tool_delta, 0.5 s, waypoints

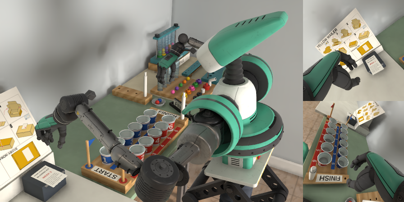R 93 773 1602, 0 100 -3, -81 -2 -58, 33, tips 15 23 124, 24 71 125, 6 71 125, -10 40 66, -21 39 60. L -304 687 943, -5 100 2, 87 5 -48, 28, tips 15 -25 124, 24 -68 125, 6 -69 125, -10 -40 66, -21 -39 59. Base. Camera 998, 1 49 87, 100 -2 0

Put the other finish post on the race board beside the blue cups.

R393500498499497567499t500500500i500500500m500500500r500500500l500500500 L500500500500500500499t500500500i500500500m500500500r500500499l500499499 B500500500
